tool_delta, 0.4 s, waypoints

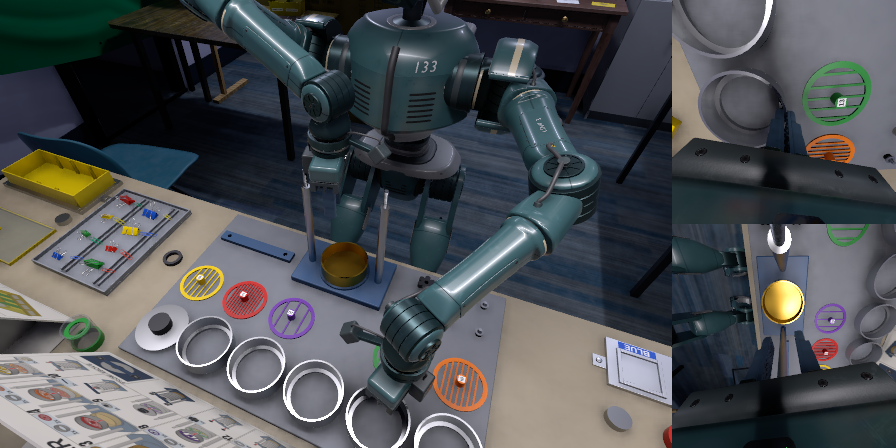R -15 463 520, 1 100 0, -19 0 -98, 30. L 85 636 246, 0 100 0, 67 0 75, 3. Base. Camera 672, -1 70 71, 100 2 0

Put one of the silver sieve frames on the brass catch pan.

R431559498500499523500 L507504454500500500497
